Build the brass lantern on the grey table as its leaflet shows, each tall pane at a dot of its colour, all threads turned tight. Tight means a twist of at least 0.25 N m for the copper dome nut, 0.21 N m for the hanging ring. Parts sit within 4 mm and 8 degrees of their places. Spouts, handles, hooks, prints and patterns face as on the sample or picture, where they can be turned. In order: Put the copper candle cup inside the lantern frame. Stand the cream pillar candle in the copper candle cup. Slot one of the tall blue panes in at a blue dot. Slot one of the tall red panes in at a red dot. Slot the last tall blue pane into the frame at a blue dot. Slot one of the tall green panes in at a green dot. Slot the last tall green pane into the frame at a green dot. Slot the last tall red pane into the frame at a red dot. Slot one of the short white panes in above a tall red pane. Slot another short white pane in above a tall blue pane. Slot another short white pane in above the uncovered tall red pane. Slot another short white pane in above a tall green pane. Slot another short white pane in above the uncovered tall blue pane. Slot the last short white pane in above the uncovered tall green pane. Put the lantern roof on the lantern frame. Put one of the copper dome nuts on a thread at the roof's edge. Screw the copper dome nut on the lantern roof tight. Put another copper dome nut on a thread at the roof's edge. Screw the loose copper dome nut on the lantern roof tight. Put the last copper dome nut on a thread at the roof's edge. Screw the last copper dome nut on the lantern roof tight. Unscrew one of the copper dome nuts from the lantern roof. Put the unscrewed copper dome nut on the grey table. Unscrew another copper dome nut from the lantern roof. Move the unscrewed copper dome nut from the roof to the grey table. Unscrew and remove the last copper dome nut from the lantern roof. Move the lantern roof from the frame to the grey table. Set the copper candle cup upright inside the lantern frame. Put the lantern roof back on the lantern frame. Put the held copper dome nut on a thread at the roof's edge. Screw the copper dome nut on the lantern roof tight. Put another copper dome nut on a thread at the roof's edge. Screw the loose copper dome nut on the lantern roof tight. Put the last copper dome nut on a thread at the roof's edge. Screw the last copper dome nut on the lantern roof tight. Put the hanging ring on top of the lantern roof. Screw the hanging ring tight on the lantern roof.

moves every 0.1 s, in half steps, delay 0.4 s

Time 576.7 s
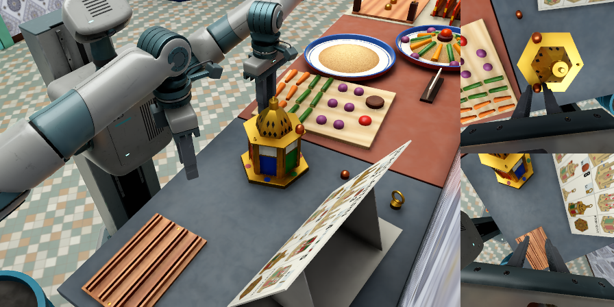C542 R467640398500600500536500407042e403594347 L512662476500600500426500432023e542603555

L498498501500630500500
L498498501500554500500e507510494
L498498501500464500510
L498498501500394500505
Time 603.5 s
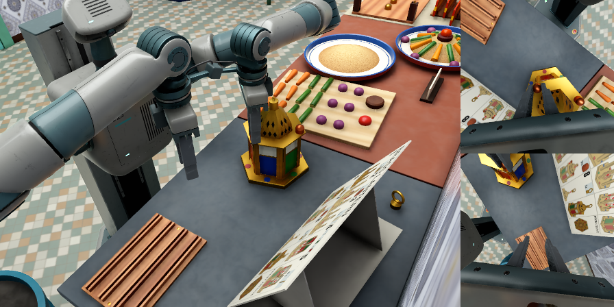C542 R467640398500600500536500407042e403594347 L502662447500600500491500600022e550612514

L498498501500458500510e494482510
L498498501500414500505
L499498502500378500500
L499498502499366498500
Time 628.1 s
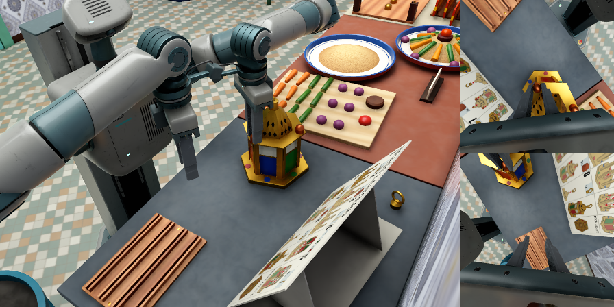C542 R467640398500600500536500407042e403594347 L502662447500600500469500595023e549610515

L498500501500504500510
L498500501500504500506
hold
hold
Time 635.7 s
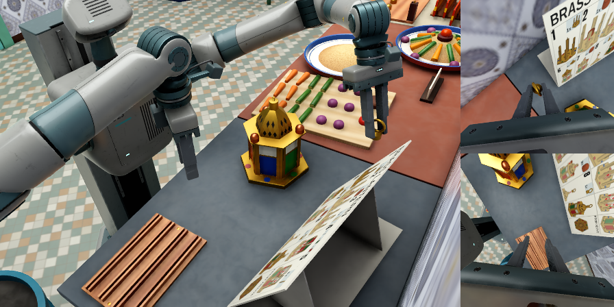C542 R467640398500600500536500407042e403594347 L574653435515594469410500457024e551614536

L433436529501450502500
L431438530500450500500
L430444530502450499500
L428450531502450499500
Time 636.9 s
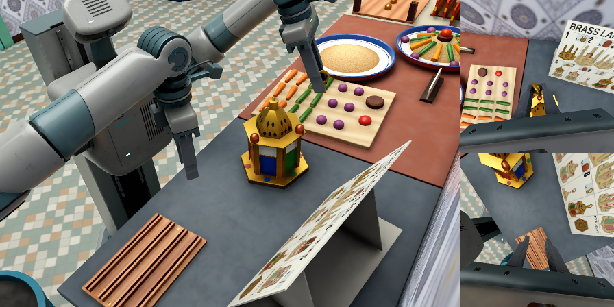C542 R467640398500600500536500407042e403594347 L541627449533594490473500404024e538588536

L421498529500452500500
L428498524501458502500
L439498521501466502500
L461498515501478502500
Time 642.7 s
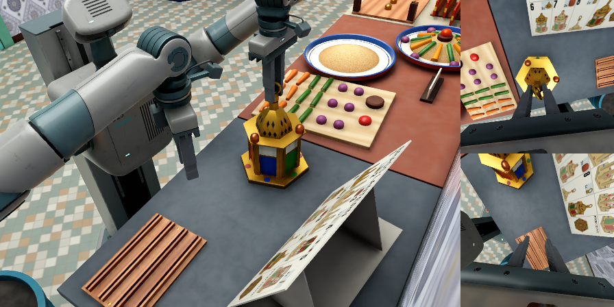C542 R467640398500600500536500407042e403594347 L516639458500600500423500436025e542595535

L499502502500642500500
L499502502500642500500
L501502502500642500500e522546473
L501502502500642500500
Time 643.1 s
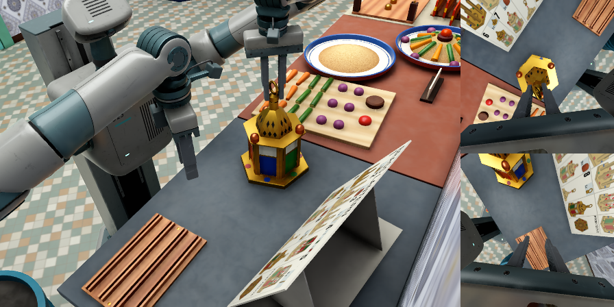C542 R467640398500600500536500407042e403594347 L516639458501600500400501501025e545600533

L501502502500640500500e517542470
L501502502500640500500e512532476
L500502500500640500500e506518486
L500502500500642500500e504510493
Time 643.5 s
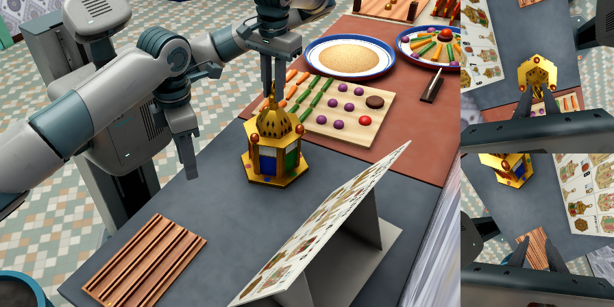C542 R467640398500600500536500407042e403594347 L515639458500600500431500573025e548607528

L500502500500642500500e503506495
L500502500500642500500e501504498
L500502500500634500500e501504498
L500502500500598500500
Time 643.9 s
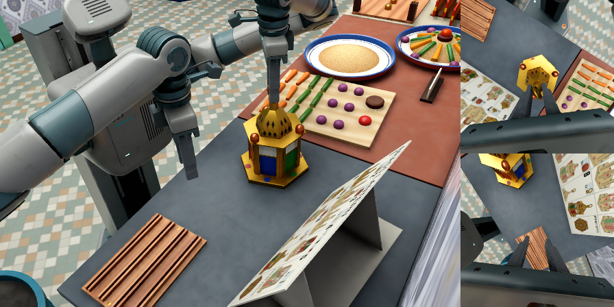C542 R467640398500600500536500407042e403594347 L515639459500600500504500600025e550612525

L500502500500548500523e497494505
L499502498500476500500e481454536
L498500501500416500500e469430552
L497496503499376498500
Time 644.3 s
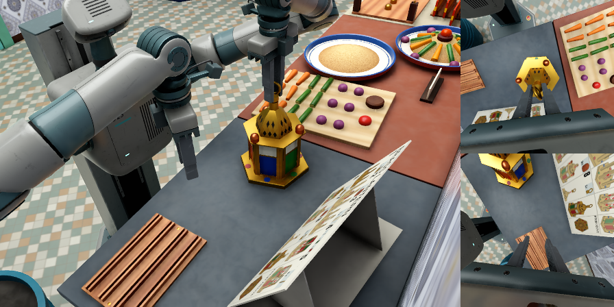C542 R467640398500600500536500407042e403594347 L515640459499600500573500568025e550612525

L497496503499362498500e473446537
L498498501499358498500
L500498500500358500500e476458525
L500498500498356501500
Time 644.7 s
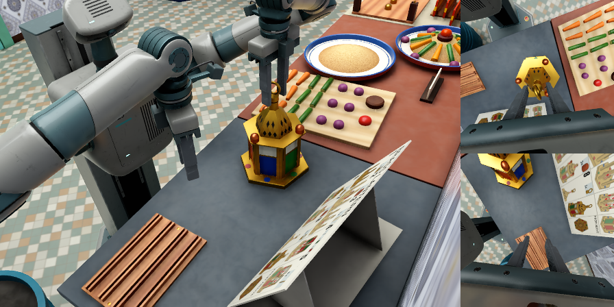C542 R467640398500600500536500407042e403594347 L516640458499600501563500578048e548606529

L498496501498356501500
L498496501499356498500e474462520
L498498501500358500500
L498498501500358500500e469456517
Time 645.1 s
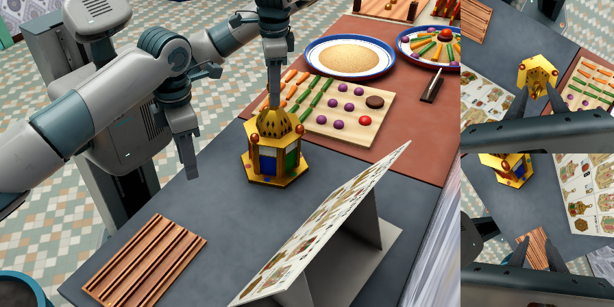C542 R467640398500600500536500407042e403594347 L516640458500600501488499599048e544598534

L498498501500358500500
L498498501499356498500
L496498501499356498500
L498498501499360498500
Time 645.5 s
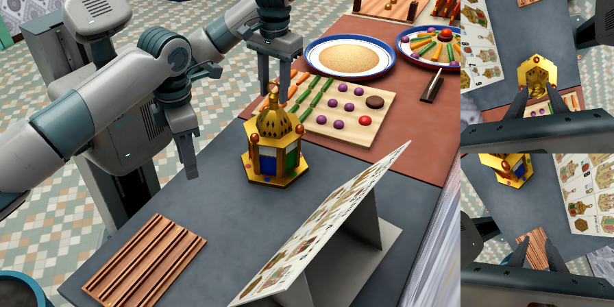C542 R467640398500600500536500407042e403594347 L516640459500600500419500559048e539591538

L498498501500366500500
L498498501500366500500e467462507
L498498501500362500500
L498498501500358500500e454452507
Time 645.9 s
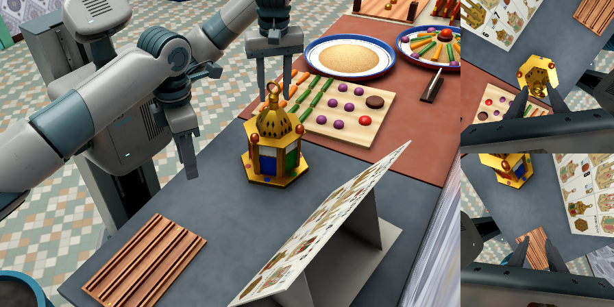C542 R467640398500600500536500407042e403594347 L516640459500600500402500481048e534585540

L496498501500360500500
L498498501499394498500
L498498501499438498500
L498498501
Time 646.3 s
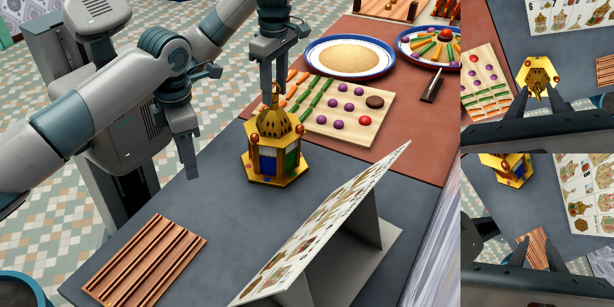C542 R467640398500600500536500407042e403594347 L516640459500600500443500417048e529578542

hold
hold
hold
L498498501500546500473e537534492
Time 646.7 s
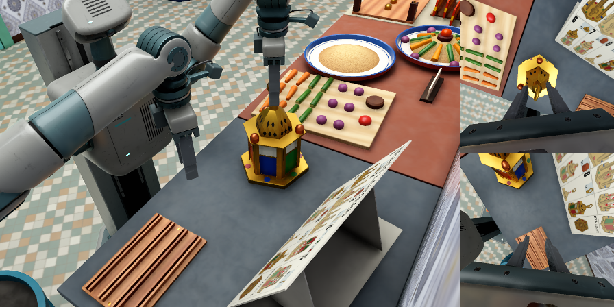C542 R467640398500600500536500407042e403594347 L516640458500600500497500400048e522572543

L498498501500592500500
L501500502500628500500
L500500500500638500500e546550485
L500500500500638500500e534540488
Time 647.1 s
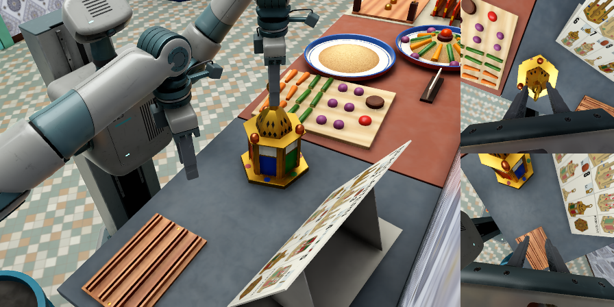C542 R467640398500600500536500407042e403594347 L516640459500600500497500400048e522572543

L500500500500636500500
L500500500500636500500e534538486
L500500500500640500500
L500500500500642500500e534542482
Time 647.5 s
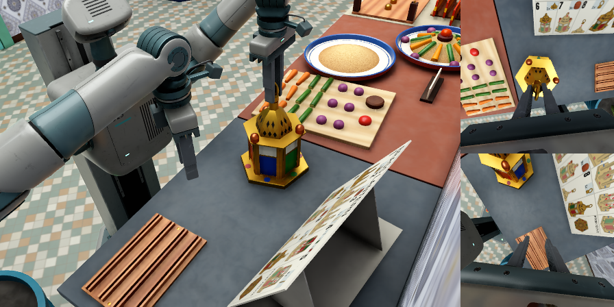C542 R467640398500600500536500407042e403594347 L515640459500600500428500431025e531581541

L500500500500644500500
L499500498500644500500e529544479
L499500498500644500500
L499500498500644500500e527542478
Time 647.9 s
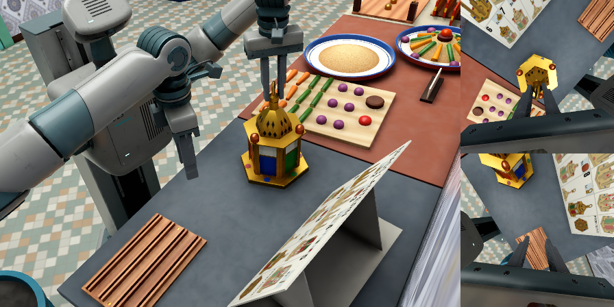C542 R467640398500600500536500407042e403594347 L516640459500600500400500502025e537588539

L498500501500644500500
L498500501500644500500
L498500501500644500500e526542474
L498498501500644500500
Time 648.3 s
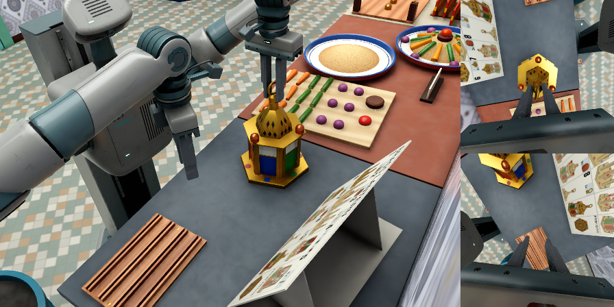C542 R467640398500600500536500407042e403594347 L516640459500600500433500574025e541595536

L498498501500644500500e522540473
L498498501500644500500
L498498501500640500500e519542470
L498498501500606500500
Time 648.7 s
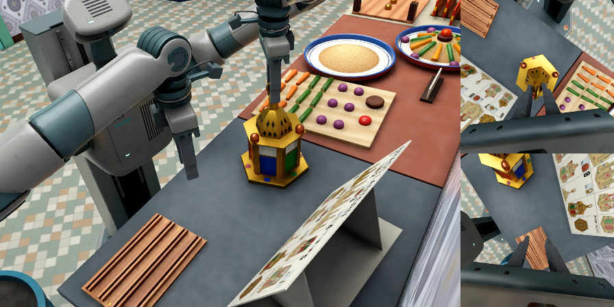C542 R467640398500600500536500407042e403594347 L516640459500600500508500600025e546601532

L498498501500560500523
L498498501500490500500e486470518
L498498501500428500500e470436542
L498498501500384500500e464426548
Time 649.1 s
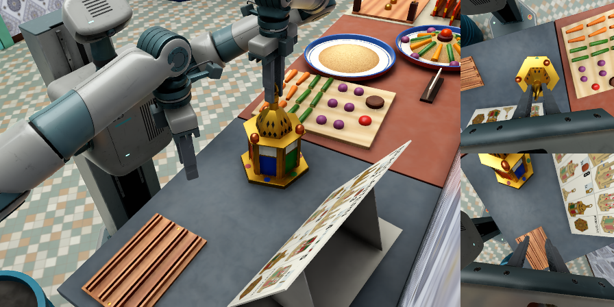C542 R467640398500600500536500407042e403594347 L516640459500600500576500565025e549608528

L496498501500366500500
L498498501500362500500e474456526
L500498500500362500500
L500498500500360500500e475462522
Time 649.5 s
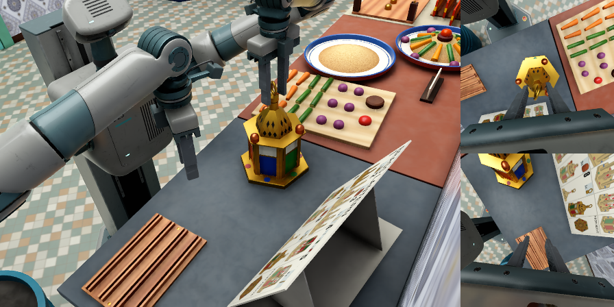C542 R467640398500600500536500407042e403594347 L516640459500600500559500581048e545601532

L498498501500360500500
L496498501499360498500e470458519
L498498501499360498500
L498498501499360498500e468458517
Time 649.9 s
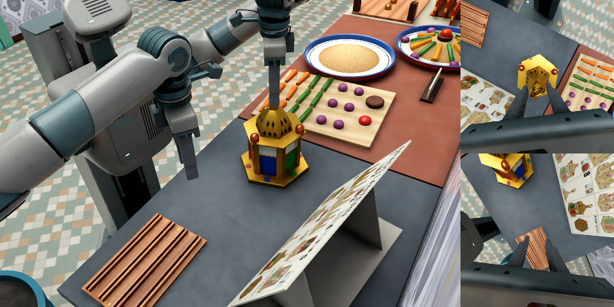C542 R467640398500600500536500407042e403594347 L516640458500600500484499599048e541594536

L498498501498362501500
L498498501500364500500
L498498501500368500500
L498496501499368498500
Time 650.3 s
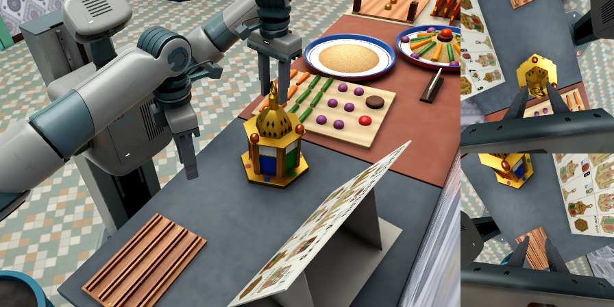C542 R467640398500600500536500407042e403594347 L516640458500600500424500565048e537588539

L498496501499368498500
L496498501499392498500
L496498501500432500474
L498498501500498500500e499498498
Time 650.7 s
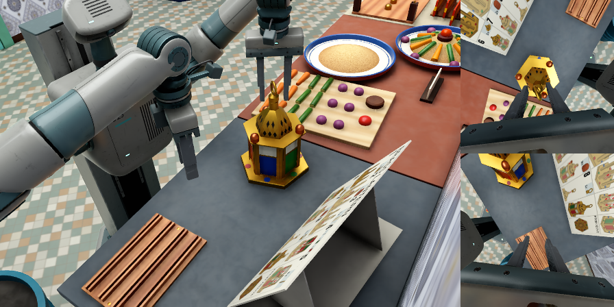C542 R467640398500600500536500407042e403594347 L516640458500600500401500485048e531581541

L498498501500562500500e519518493
L498498501500608500500
L498498501500632500500e540544487
L498498501500638500496
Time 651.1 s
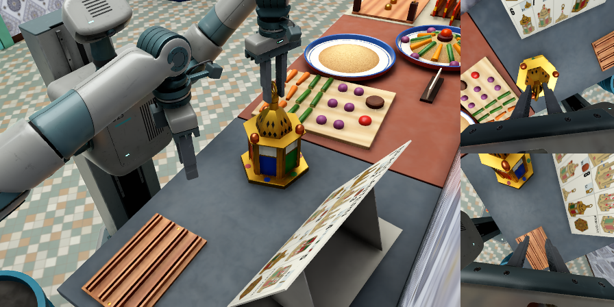C542 R467640398500600500536500407042e403594347 L516640459500600500418500443025e528577542

L498498501500640500500e535544486
L500498500498640501500
L500498500498640501500e532542483
L500498500500638500500
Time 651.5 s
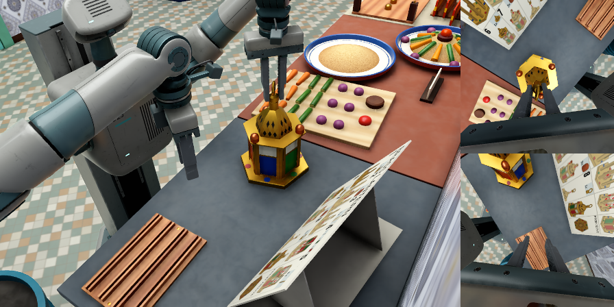C542 R467640398500600500536500407042e403594347 L516640459500600500400500505025e533583541

L500498500500638500500e529540479
L500498500500640500500
L500498500500640500500e527542478
L500498500500640500500
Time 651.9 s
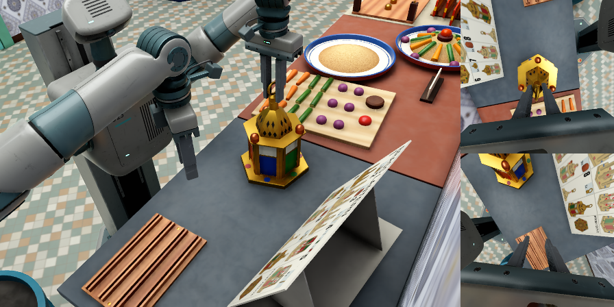C542 R467640398500600500536500407042e403594347 L515640459500600500427500568025e537589539

L500498500500638500500e523538477
L500498500500638500500
L500498500500638500500e520536476
L500498500500612500500
